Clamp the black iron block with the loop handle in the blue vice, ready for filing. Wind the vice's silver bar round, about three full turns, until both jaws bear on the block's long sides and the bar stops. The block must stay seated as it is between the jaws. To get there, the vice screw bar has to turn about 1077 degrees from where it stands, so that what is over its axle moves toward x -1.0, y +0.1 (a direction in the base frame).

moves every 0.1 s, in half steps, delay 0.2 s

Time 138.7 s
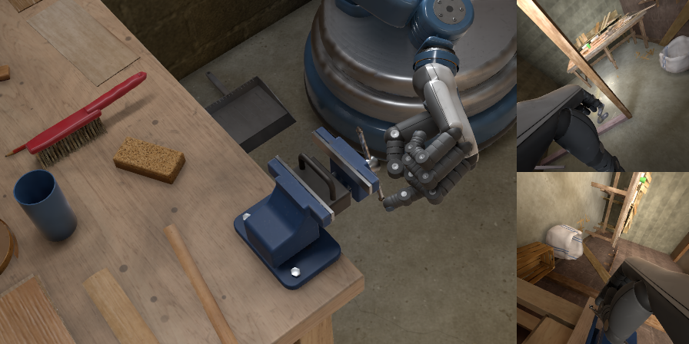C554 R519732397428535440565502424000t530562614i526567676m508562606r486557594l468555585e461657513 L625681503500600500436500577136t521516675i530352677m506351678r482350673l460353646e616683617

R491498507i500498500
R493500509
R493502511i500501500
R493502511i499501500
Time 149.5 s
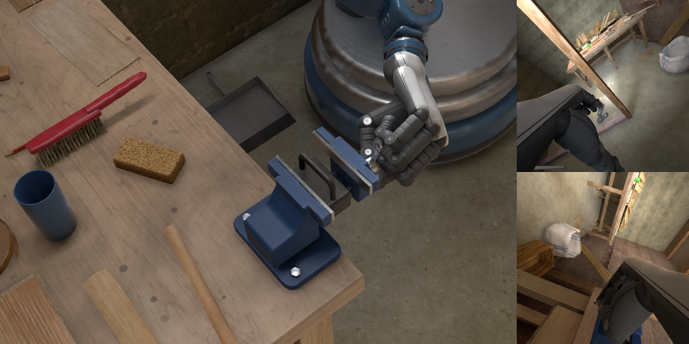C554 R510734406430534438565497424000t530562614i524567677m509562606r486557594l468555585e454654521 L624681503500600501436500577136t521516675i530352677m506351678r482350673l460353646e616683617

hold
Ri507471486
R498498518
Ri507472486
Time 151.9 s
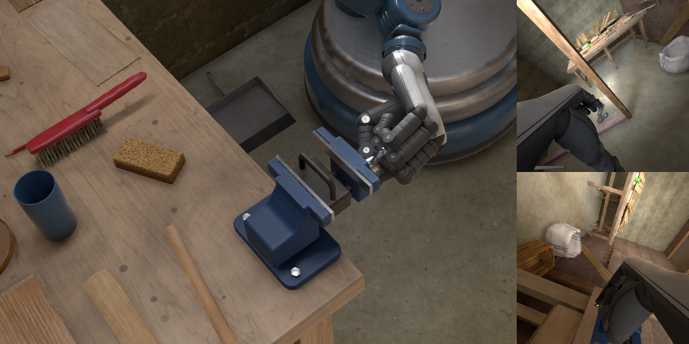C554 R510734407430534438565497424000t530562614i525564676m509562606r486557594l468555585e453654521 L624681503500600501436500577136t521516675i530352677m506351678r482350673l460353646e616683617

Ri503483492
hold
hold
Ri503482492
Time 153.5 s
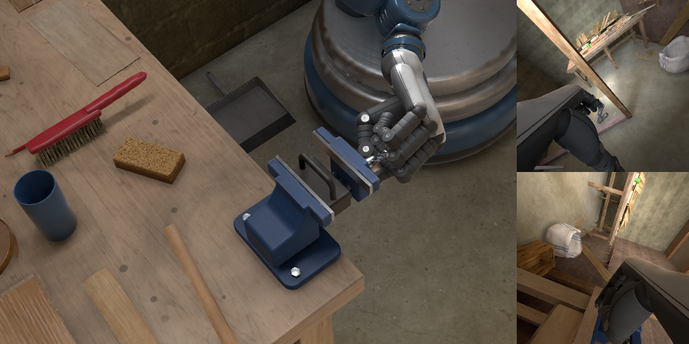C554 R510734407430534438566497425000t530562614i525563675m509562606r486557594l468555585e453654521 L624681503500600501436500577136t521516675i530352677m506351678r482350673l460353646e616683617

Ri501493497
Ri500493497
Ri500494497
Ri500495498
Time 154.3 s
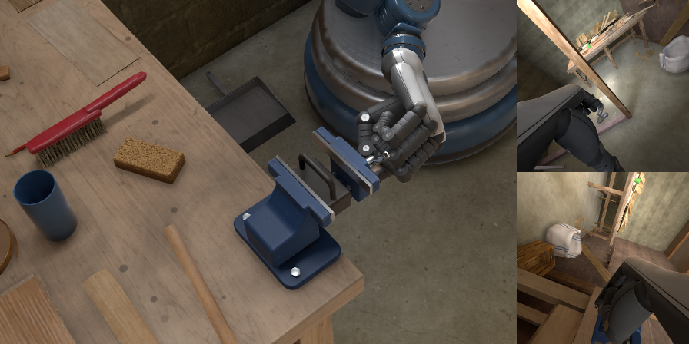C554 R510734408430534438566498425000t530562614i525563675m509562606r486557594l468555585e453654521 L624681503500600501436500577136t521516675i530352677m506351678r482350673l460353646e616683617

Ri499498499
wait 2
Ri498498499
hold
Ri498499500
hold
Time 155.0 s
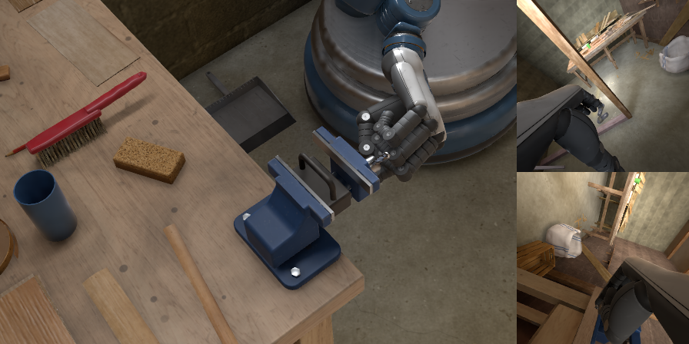C554 R510734408430534438566498425000t530562614i525564675m509562606r486557594l468555585e453654521 L624681503500600501436500577136t521516675i530352677m506351678r482350673l460353646e616683617

Ri498500500
Ri497502500
Ri497504500
hold
Ri500499500
hold
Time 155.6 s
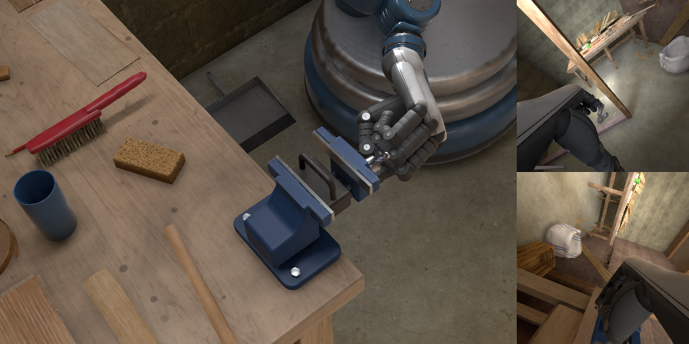C554 R510734408430534438566498425000t530562614i525566676m509562606r486557594l468555585e453654521 L624681503500600500436500577136t521516675i530352677m506351678r482350673l460353646e616683617

hold
Ri500502501
hold
hold
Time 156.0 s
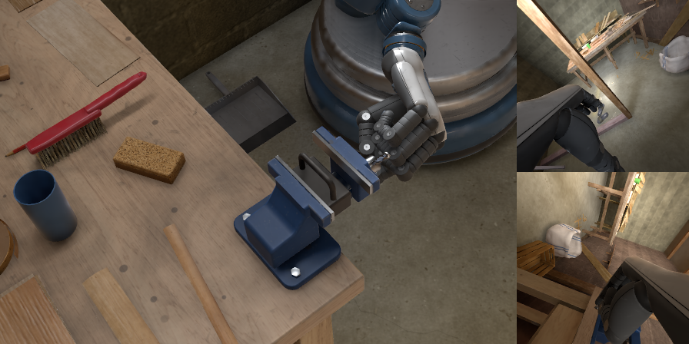C554 R510734408430534438566498425000t530562614i525566676m509562606r486557594l468555585e453654521 L624681503500600501436500577136t521516675i530352677m506351678r482350673l460353646e616683617

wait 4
R498496504
R497496508
R493494511
R493494511
R493494511
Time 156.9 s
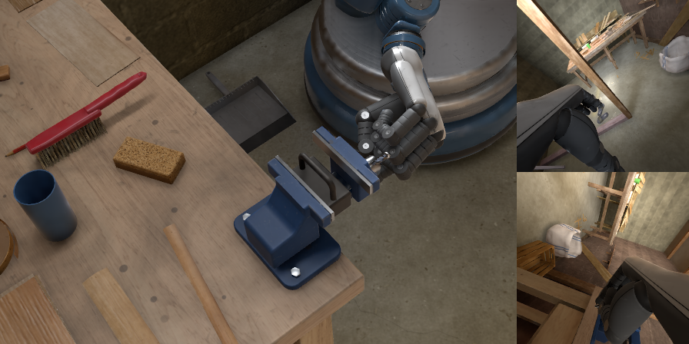C554 R510734409430534438566498425000t530562614i525569677m509562606r486557594l468555585e453654522 L624681503500600500436500577136t521516675i530352677m506351678r482350673l460353646e616683617

R493494511i500497499
R491492511
R491490511i500493498
R491490513
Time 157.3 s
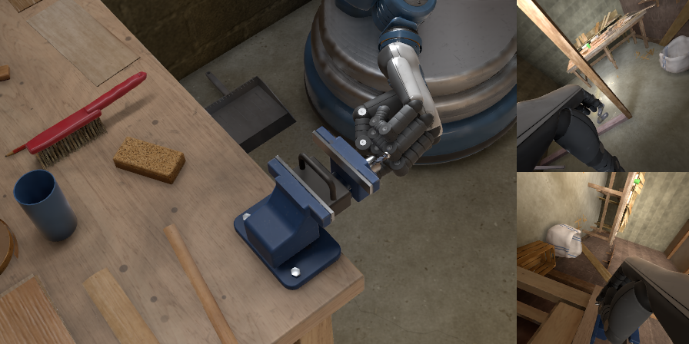C554 R509734410430535438566497425000t530562614i524574679m509562606r486557594l468555585e451653523 L625681503500600501436500577136t521516675i530352677m506351678r482350673l460353646e616683617

R489490513
R487488513i501489497
R486486516
R487486513i503482494
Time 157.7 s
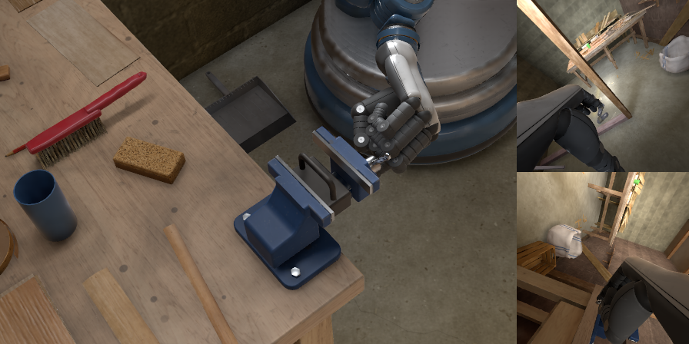C554 R508733411430535438566498425000t530562614i523578680m509562606r486557594l468555585e450652523 L625681503500600501436500577136t521516675i530352677m506351678r482350673l460353646e616683617

R487486509i503478493
R489486507i504475492
R491486507i504474492
R491484507i505472491
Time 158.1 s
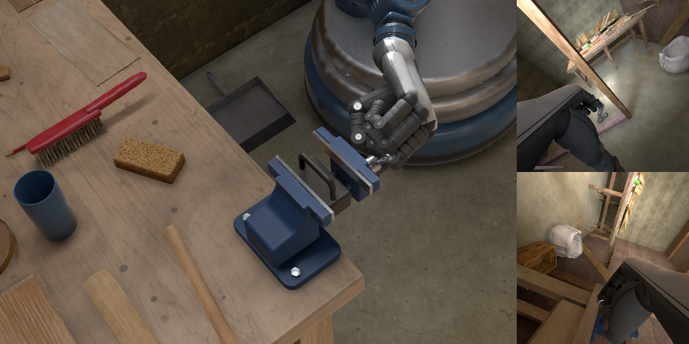C554 R507733413430535438566498425000t530562614i522582680m509562606r486557594l468555585e449652524 L624681503500600501436500577136t521516675i530352677m506351678r482350673l460353646e616683617

Ri504471490
R489486511i503471490
R487486511i504469489
Ri506468488
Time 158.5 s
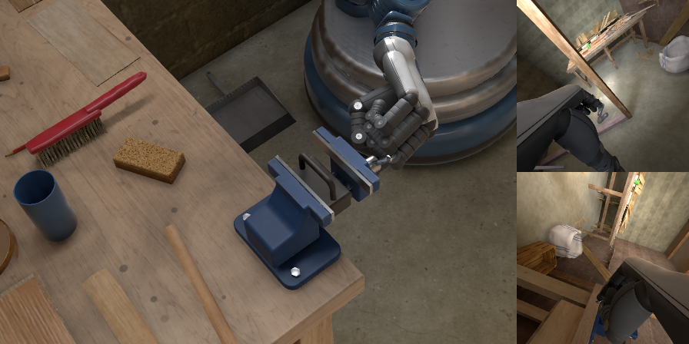C554 R507733412430535438566498425000t530562614i522580680m509562606r486557594l468555585e449651524 L624681503500600501436500577136t521516675i530352677m506351678r482350673l460353646e616683617

R487484513i506467487
R487484513i506466487
R487484513i506465486
R485484514i506464485
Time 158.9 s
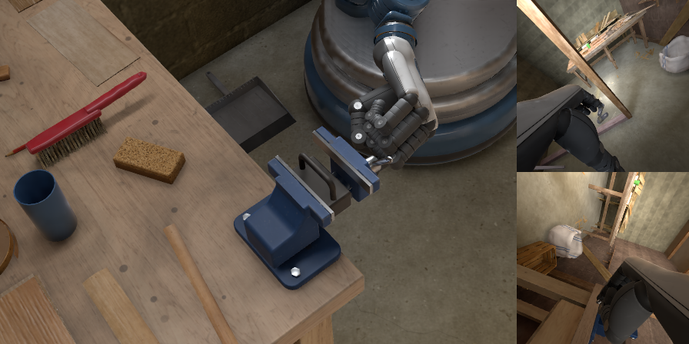C554 R507733412430535438566498425000t530562614i523578680m509562606r486557594l468555585e448651524 L625681503500600501436500577136t521516675i530352677m506351678r482350673l460353646e616683617

R486484516i506466486
R486484516i506465485
R486482516
R486482516i508462483
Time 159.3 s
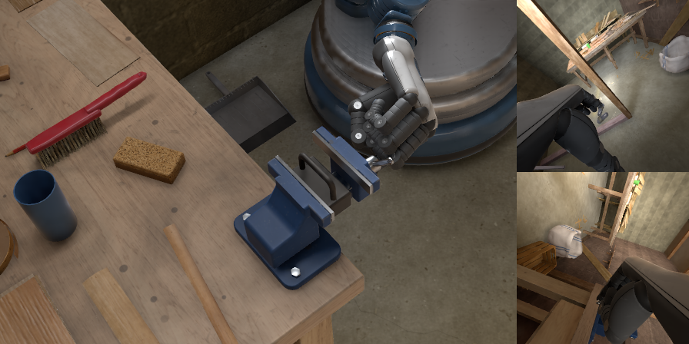C554 R507732412430535438566498425000t530562614i523577679m509562606r486557594l468555585e448651524 L625681503500600501436499577136t521516675i530352677m506351678r482350673l460353646e616683617

R486482516
R486482516
R486480516i508462483
hold
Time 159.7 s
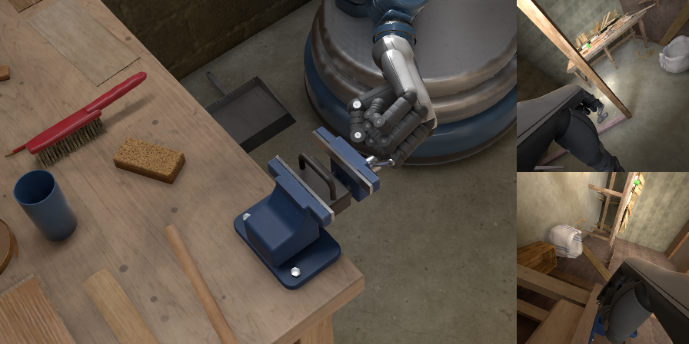C554 R507732413430535438566498425000t530562614i523576679m509562606r486557594l468555585e448651524 L624681503500600501436499577136t521516675i530352677m506351678r482350673l460353646e616683617

R486480516
R486480518i508462483
hold
R486480516
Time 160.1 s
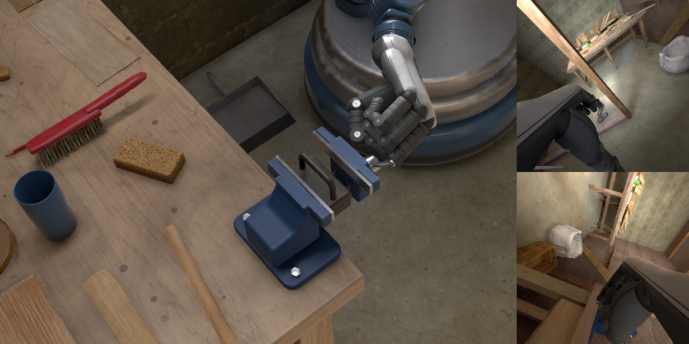C554 R507732413430535438566498425000t530562614i523576679m509562606r486557594l468555585e447651524 L624681503500600501436499577136t521516675i530352677m506351678r482350673l460353646e616683617

R486478516
hold
R486478516
Ri508461482
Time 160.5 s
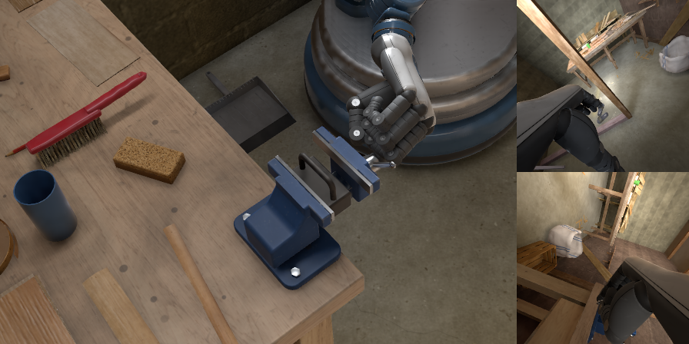C554 R507732413430535438566498425000t530562614i523577679m509562606r486557594l468555585e447650524 L625681503500600501436499577136t521516675i530352677m506351678r482350673l460353646e616683617

R486478516i508464484
R486478516
R486478516i507464485
Ri507465485
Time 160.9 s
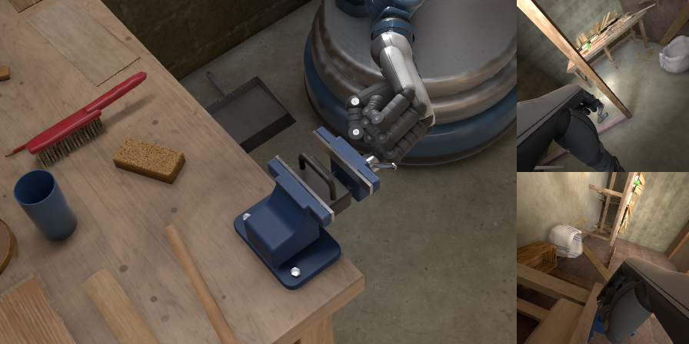C554 R506731414430535438566498425000t530562614i523577679m509562606r486557594l468555585e447650525 L624681503500600501436499577136t521516675i530352677m506351678r482350673l460353646e616683617

R485476514i508464485
Ri508463484
R485476514
Ri508462484
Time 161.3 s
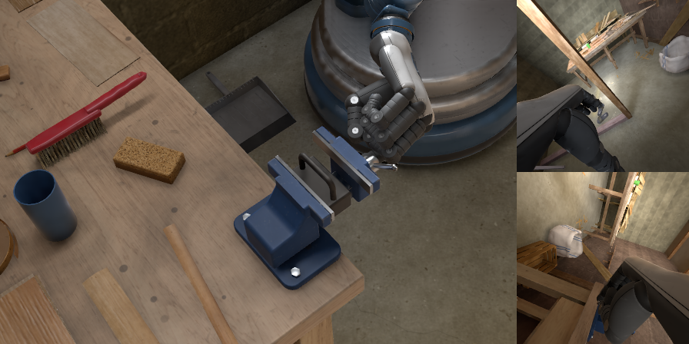C554 R506731414430535438566499425000t530562614i523578680m509562606r486557594l468555585e446650525 L625681503500600501436499577136t521516675i530352677m506351678r482350673l460353646e616683617

R501494506500500500500i509460482
R500494504
R495492511i508464483
hold
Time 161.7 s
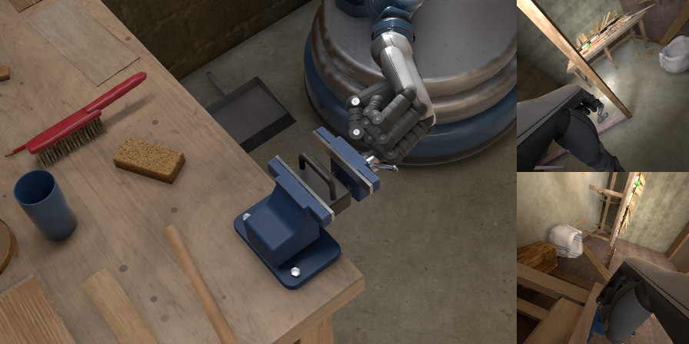C554 R507731413430535438566499425000t530562614i524568677m509562606r486557594l468555585e447650524 L624681503500600501436500577136t521516675i530352677m506351678r482350673l460353646e616683617

R492490515
R492490515i507471485 L500496504
Ri507471485
Ri507472485
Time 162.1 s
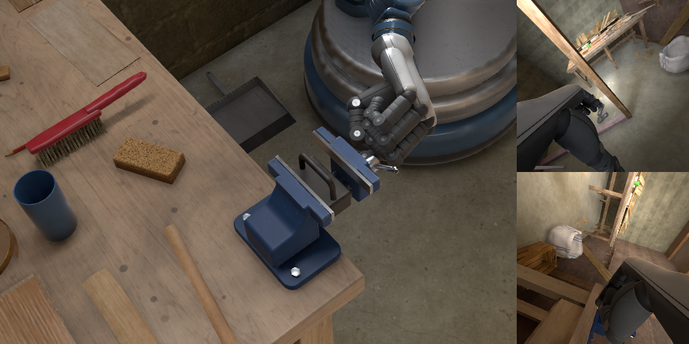C554 R507731413431536437567499425000t530562614i525565676m509562606r486557594l468555585e447650524 L625681503500600501436500577136t521516675i530352677m506351678r482350673l460353646e616683617

R494492515i507473486
Ri506474486
Ri506475487
hold
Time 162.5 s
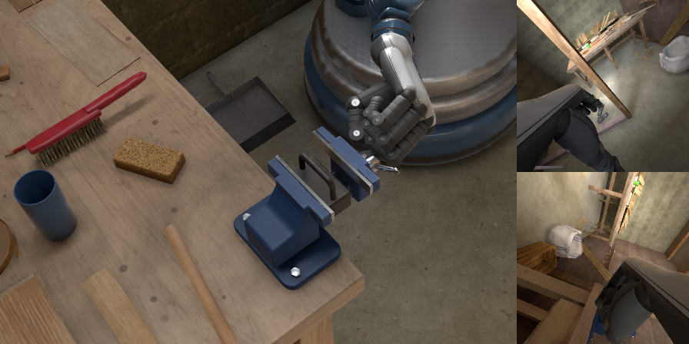C554 R507731413431536437567498425000t530562614i525564676m509562606r486557594l468555585e447650524 L624681503500600501436500577136t521516675i530352677m506351678r482350673l460353646e616683617

hold
Ri506477488
R497494512
Ri505478489
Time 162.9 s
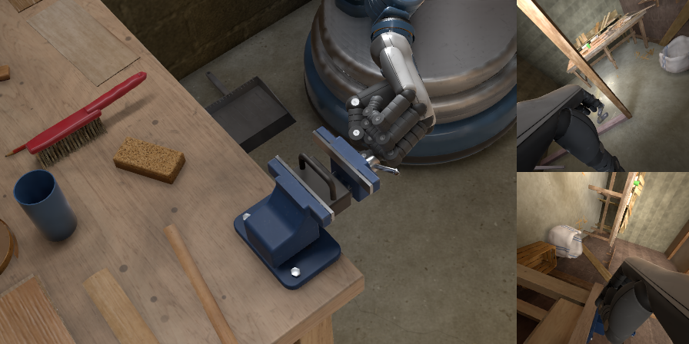C554 R507731413431535437567498425000t530562614i525564675m509562606r486557594l468555585e447650524 L624681503500600501436500577136t521516675i530352677m506351678r482350673l460353646e616683617

R499494510
R499494510i504481491
R501494508
Ri504482491
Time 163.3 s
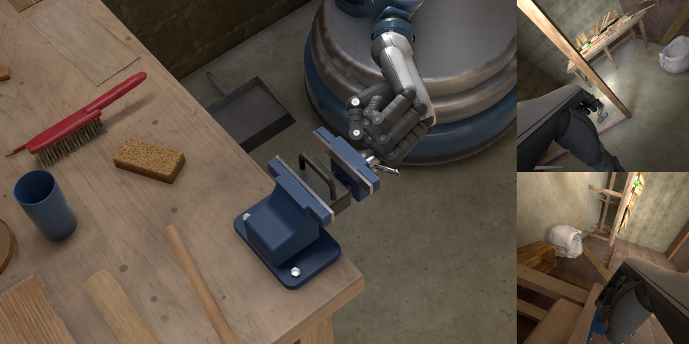C554 R507731413430535437566498425000t530562614i525562675m509562606r486557594l468555585e447650524 L624681503500600501436500577136t521516675i530352677m506351678r482350673l460353646e616683617

Ri504481491
R501496506i504483491
R503496506i504484492
R503496506
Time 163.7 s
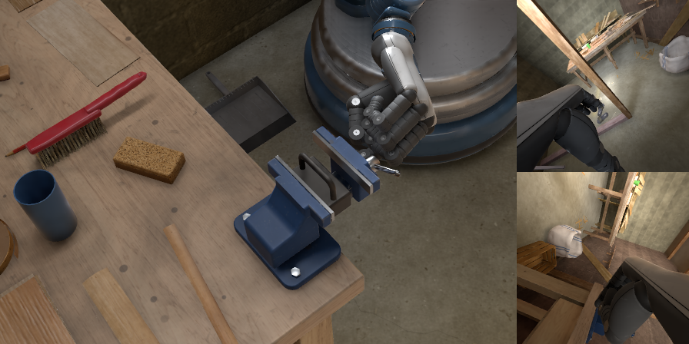C554 R507731413430535438566499425000t529561614i526561674m509562606r486557594l468555585e447650524 L624681503500600501436500577136t521516675i530352677m506351678r482350673l460353646e616683617

R503496506i502490495
Ri502491496
Ri501493496
R501494508i501493497
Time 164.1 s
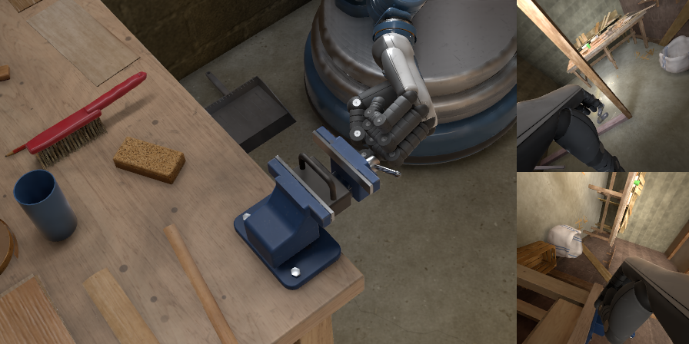C554 R507731412430535438566499425000t530562614i526558673m509562606r486557594l468555585e448651524 L624681503500600501436500577136t521516675i530352677m506351678r482350673l460353646e616683617

Ri500494497
Ri496498499
R500494502i498504501
Ri499502501
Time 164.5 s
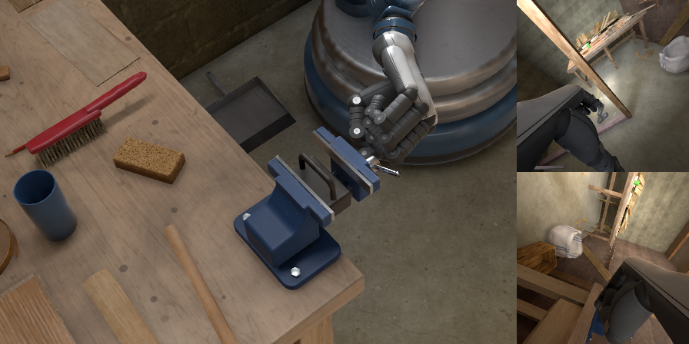C554 R507731413430536438566499425000t529561615i526559674m509562606r486557594l468555585e448650524 L624681503500600500436500577136t521516675i530352677m506351678r482350673l460353646e616683617

R498492504i498503501
R498494504
Ri498504501
R500494502i498504501
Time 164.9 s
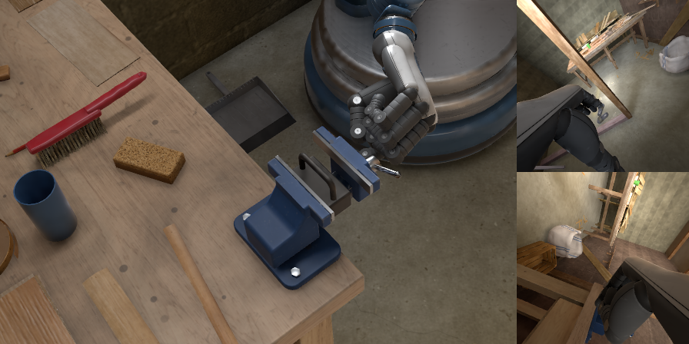C554 R507730413430536438566499425000t530562614i525563675m509562606r486557594l468555585e447650524 L624681503500600500436500577136t521516675i530352677m506351678r482350673l460353646e616683617

hold
R498494504i499500500
Ri498501500
hold
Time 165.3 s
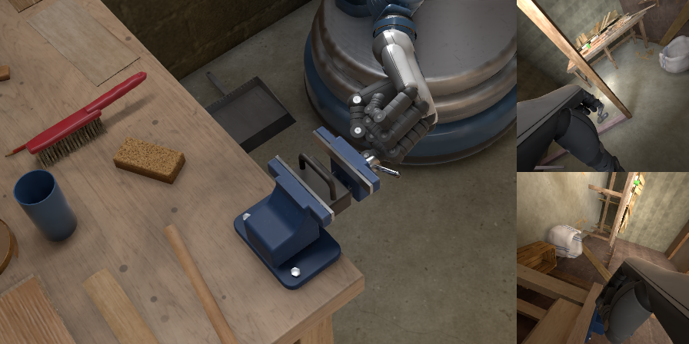C554 R507730413430535438566499425000t530562614i525567676m509562606r486557594l468555585e447650524 L624681503500600500436500577136t521516675i530352677m506351678r482350673l460353646e616683617

hold
R500494504i498502501
Ri499500500
R498494502i498500500
R498494502i499499499
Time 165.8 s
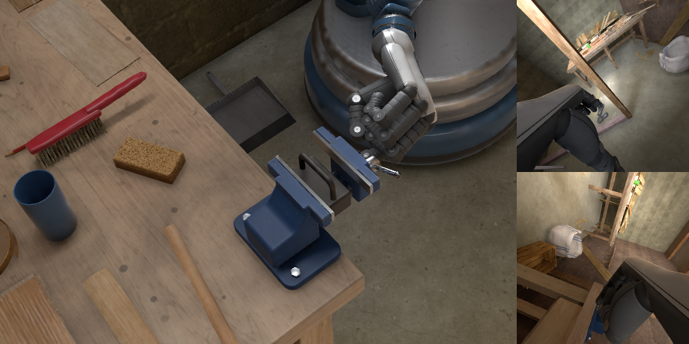C554 R507730413430536438566499425000t530562614i524569677m509562606r486557594l468555585e447650524 L624681503500600501436500577136t521516675i530352677m506351678r482350673l460353646e616683617

Ri499499499
hold
R498492504
Ri499499500
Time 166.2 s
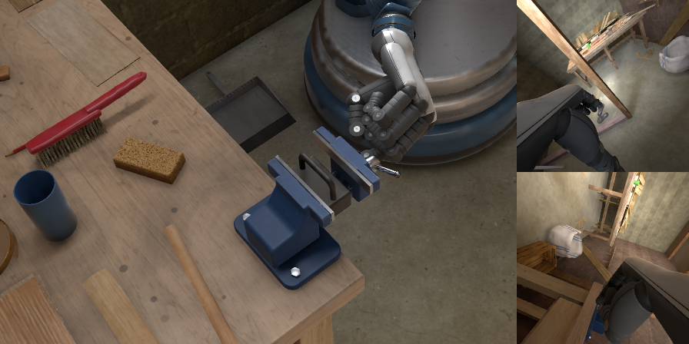C554 R507730413430536438566499425000t530562614i524569677m509562606r486557594l468555585e447650524 L624681503500600501436500577136t521516675i530352677m506351678r482350673l460353646e616683617

R500496502i499497499
Ri500495498
Ri501492497
Ri500492497
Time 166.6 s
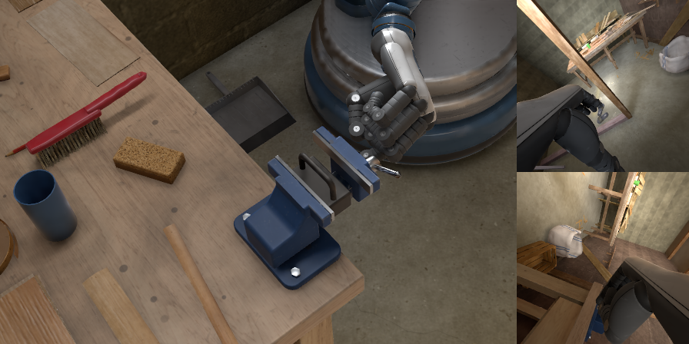C554 R507730413430535438566499425000t530562614i524569677m509562606r486557594l468555585e447650524 L624681503500600501436500577136t521516675i530352677m506351678r482350673l460353646e616683617

Ri501492497
Ri501490496
Ri501491497
R500494504i501491496
R499492506i502488495
R497492506i501491496
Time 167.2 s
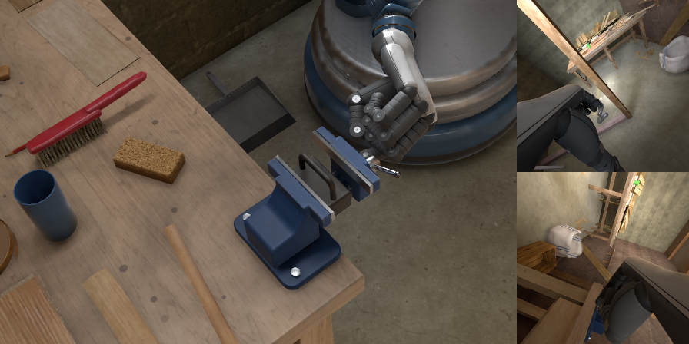C554 R507729413430535438566499425000t530562614i525566676m509562606r486557594l468555585e447650524 L624681503500600501436500577136t521516675i530352677m506351678r482350673l460353646e616683617

R497492508i502488495
R497490508
R497490508i502487494
R497488508
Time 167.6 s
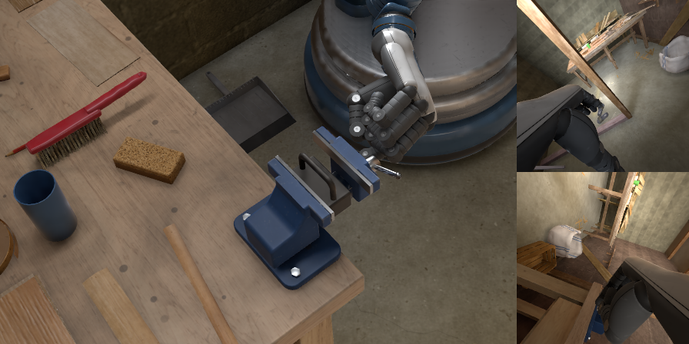C554 R507729413430536438566499425000t530562614i525566676m509562606r486557594l468555585e447650524 L624681503500600501436500577136t521516675i530352677m506351678r482350673l460353646e616683617

R497488508i503486494
R497486508i503485494
R497486508i503484493
R497490508i499486493
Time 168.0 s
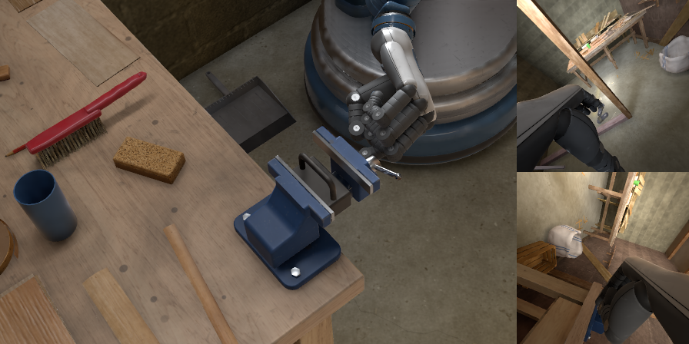C554 R507729413430536438566499425000t530562614i526566676m509562606r486557594l468555585e446649524 L624681503500600501436500577136t521516675i530352677m506351678r482350673l460353646e616683617

R495490507i499487494
Ri503485493
R497484508i503483493
hold
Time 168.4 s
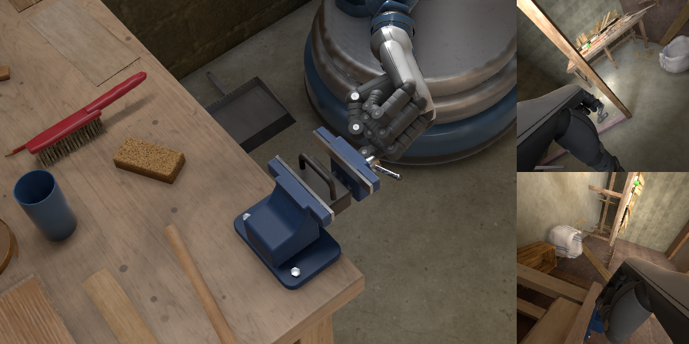C554 R506729414431536438566499425000t530562614i525566676m509562606r486557594l468555585e446649524 L624681503500600501436500577136t521516675i530352677m506351678r482350673l460353646e616683617

R497486506
R495488507i500486493
R495488507
R495486507i500487494
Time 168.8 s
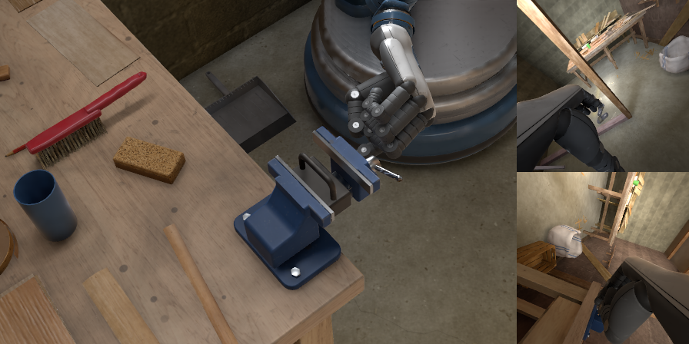C554 R506728414430536438566499425000t530562614i527566676m509562606r486557594l468555585e445649524 L624681503500600501436500577136t521516675i530352677m506351678r482350673l460353646e616683617

Ri502486494
Ri502488495
R495484507
Ri502486494
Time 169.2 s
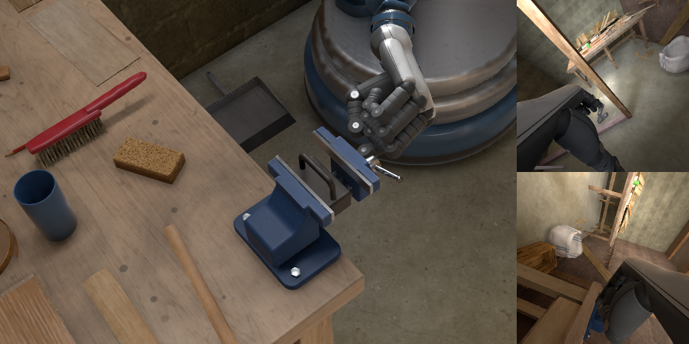C554 R506728414431536438566499425000t530562614i525567676m509562606r486557594l468555585e445649524 L624681503500600501436500577136t521516675i530352677m506351678r482350673l460353646e616683617

R494484505i502486494
hold
R494484505i502486494
Ri502485494
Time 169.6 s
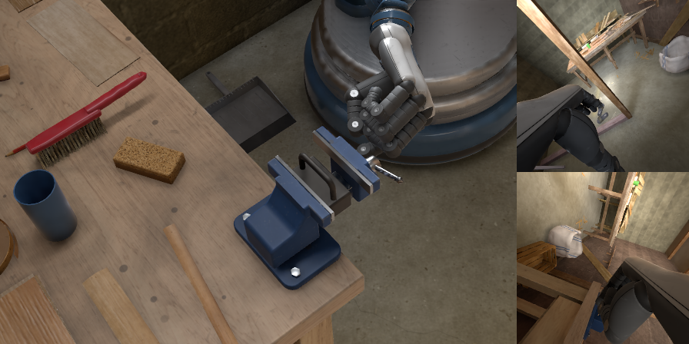C554 R506728414431536438566499425000t530562614i524567677m509562606r486557594l468555585e445648525 L624681503500600501436500577136t521516675i530352677m506351678r482350673l460353646e616683617

R495484507i503485493
Ri502486494
R494484505
Ri503483493
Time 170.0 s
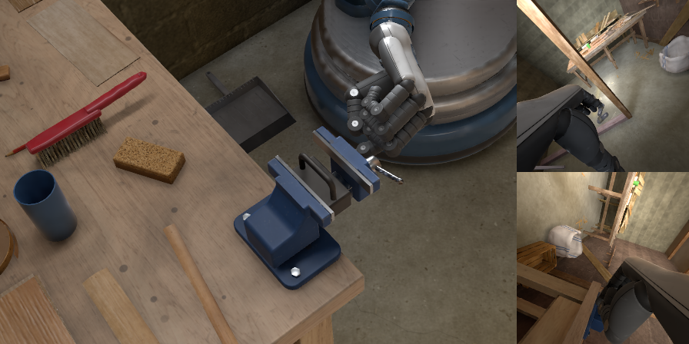C554 R506728415431536438566499425000t530562614i525567677m509562606r486557594l468555585e445648525 L624681503500600501436500577136t521516675i530352677m506351678r482350673l460353646e616683617

R496482504
Ri502485493
R495488507
R494486505i501487494
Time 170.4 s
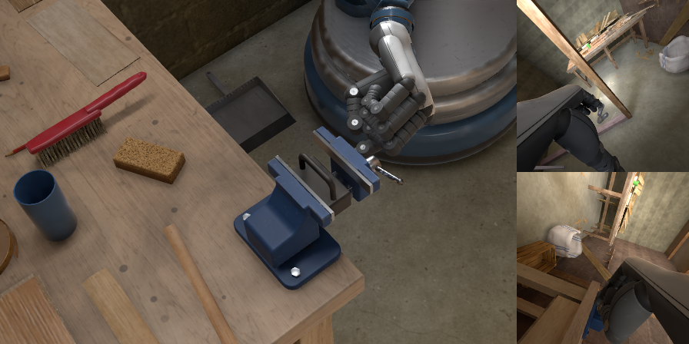C554 R506727415430536438566499425000t530562614i528566676m509562606r486557594l468555585e445648524 L624681503500600501436500577136t521516675i530352677m506351678r482350673l460353646e616683617

hold
Ri502487494
hold
R496484504
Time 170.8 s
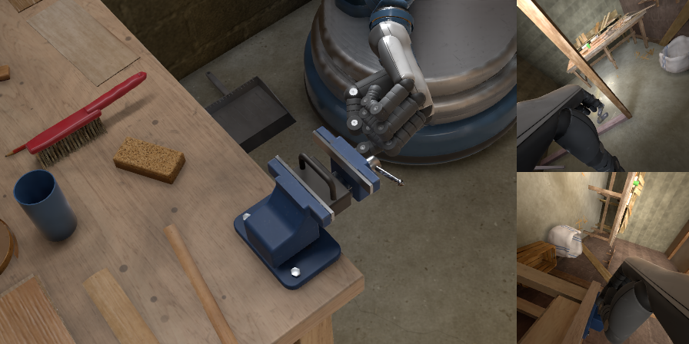C554 R506727415430536438566499425000t530562614i525566676m509562606r486557594l468555585e445648525 L624681503500600501436500577136t521516675i530352677m506351678r482350673l460353646e616683617

hold
Ri502488495
hold
hold
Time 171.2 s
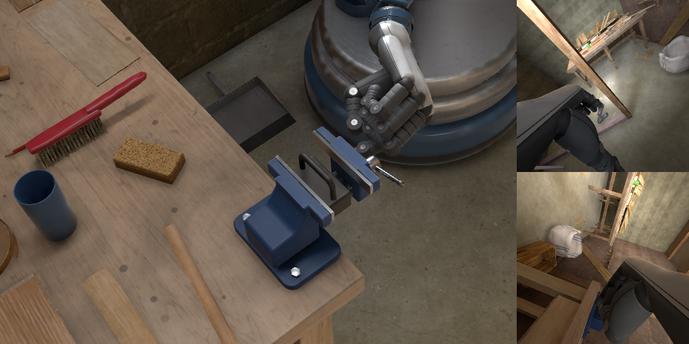C554 R506727415430536438566499425000t530562614i525566676m509562606r486557594l468555585e444648525 L624681503500600501436500577136t521516675i530352677m506351678r482350673l460353646e616683617

Ri502487494
R496486504
Ri502487494
hold
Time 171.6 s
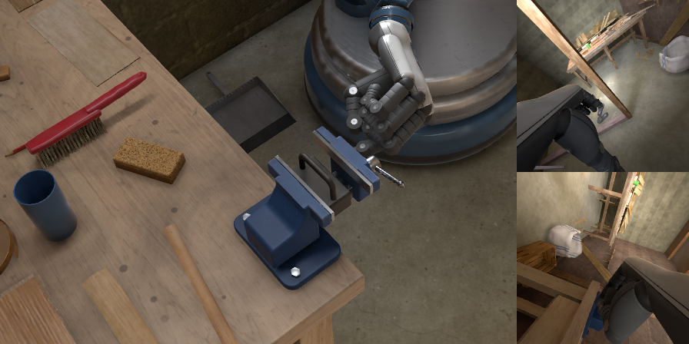C554 R506727415430536438566499425000t530562614i525565676m509562606r486557594l468555585e444648525 L624681503500600501436500577136t521516675i530352677m506351678r482350673l460353646e616683617

hold
hold
R496486504
hold
